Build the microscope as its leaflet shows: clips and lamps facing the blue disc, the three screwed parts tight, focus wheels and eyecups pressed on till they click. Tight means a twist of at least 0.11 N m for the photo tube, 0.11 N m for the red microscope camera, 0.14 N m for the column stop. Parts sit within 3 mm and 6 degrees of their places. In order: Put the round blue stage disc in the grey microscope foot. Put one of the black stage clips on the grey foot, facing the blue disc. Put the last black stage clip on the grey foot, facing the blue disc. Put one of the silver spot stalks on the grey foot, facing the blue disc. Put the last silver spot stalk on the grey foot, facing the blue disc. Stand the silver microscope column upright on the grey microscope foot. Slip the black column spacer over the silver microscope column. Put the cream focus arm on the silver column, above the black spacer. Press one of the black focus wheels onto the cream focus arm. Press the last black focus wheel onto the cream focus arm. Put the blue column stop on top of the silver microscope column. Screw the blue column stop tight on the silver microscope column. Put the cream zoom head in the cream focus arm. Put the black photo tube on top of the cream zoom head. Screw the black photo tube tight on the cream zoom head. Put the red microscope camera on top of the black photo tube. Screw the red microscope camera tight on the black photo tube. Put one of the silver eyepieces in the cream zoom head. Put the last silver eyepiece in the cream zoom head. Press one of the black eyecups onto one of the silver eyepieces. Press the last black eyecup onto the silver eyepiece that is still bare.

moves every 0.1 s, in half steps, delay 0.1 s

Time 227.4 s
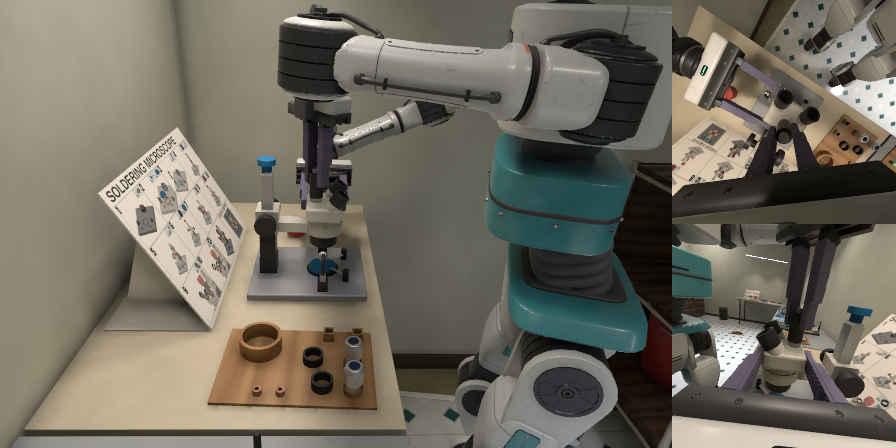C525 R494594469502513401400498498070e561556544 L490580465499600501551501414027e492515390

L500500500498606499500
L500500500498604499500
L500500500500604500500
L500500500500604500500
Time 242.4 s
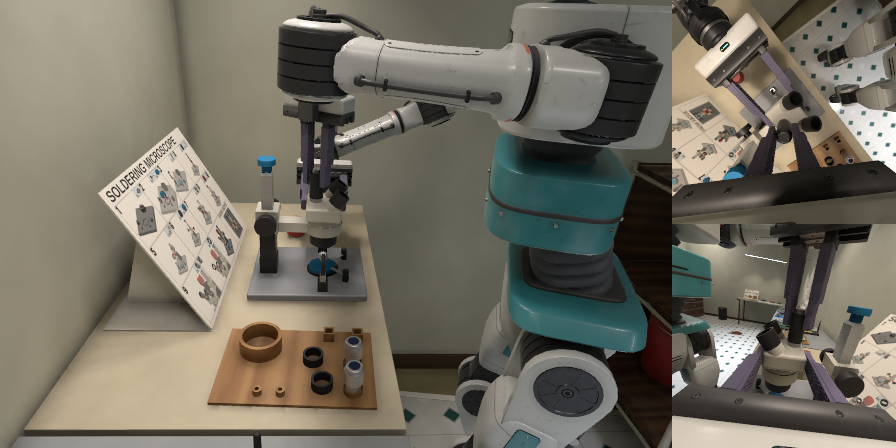C525 R494594469501513401400498498070e562556544 L490581465499600501575502433028e492515390

L500502500499606502500
L500502500499608502500
L500500500497608501500
L500500500497606501500
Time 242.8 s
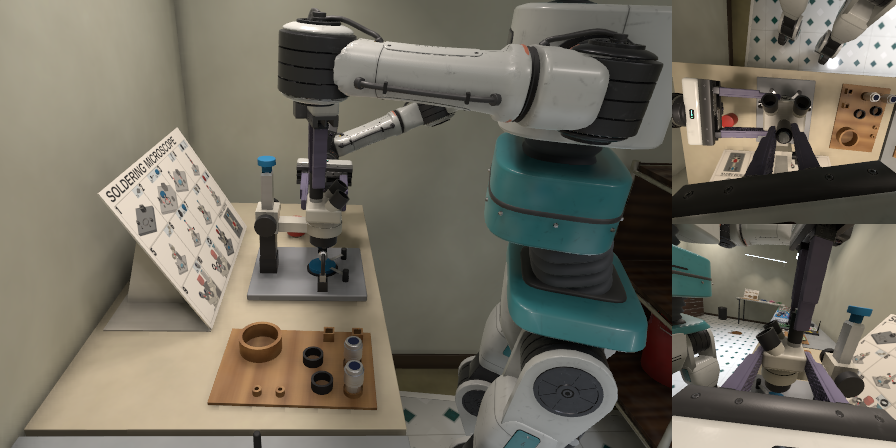C525 R494594469501513401400498498070e562556544 L490581465499600500504500400028e492515390

L500500500498606499500
L500500500498608499500
L500500500497606501500
L500500500500606500500
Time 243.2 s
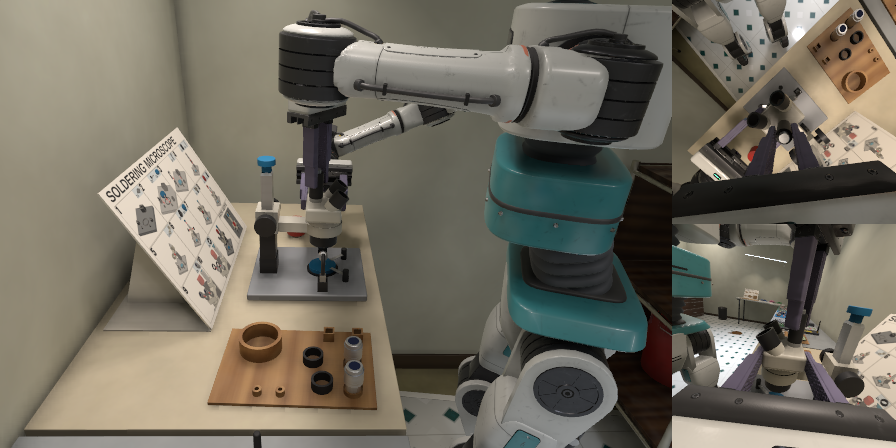C525 R493594469501513401400498498070e562556544 L490581465499600500430499428028e492516390

L500500500500590500500
L499502502500550500500
hold
hold
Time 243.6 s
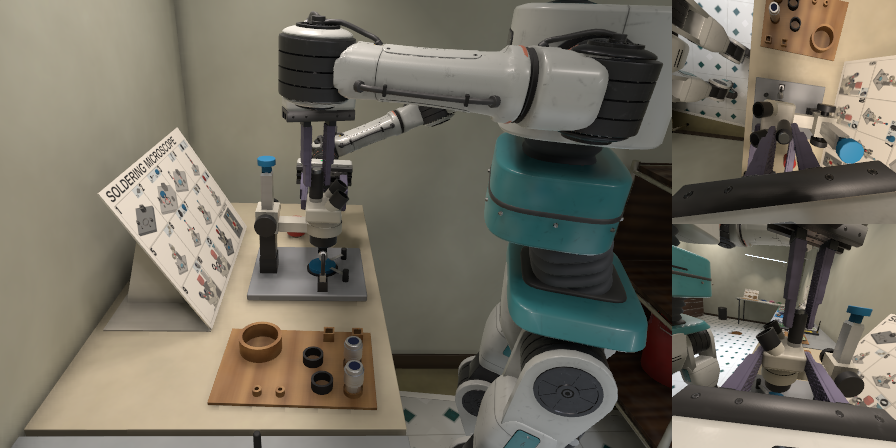C525 R493594469501513401400498498070e561556544 L490581465499600500404499471027e492516390

L500500500500502500514
L500500500500502500509
hold
hold
hold
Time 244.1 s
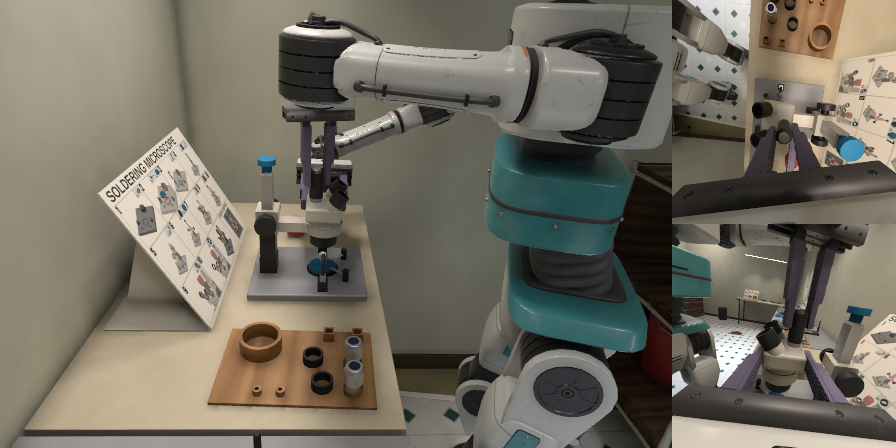C525 R493594469502513401400498498070e561556544 L490581465499600500404499472036e492516390

hold
L500500500500496500500
L500500500500464500500e501490498
L500500500503422499500
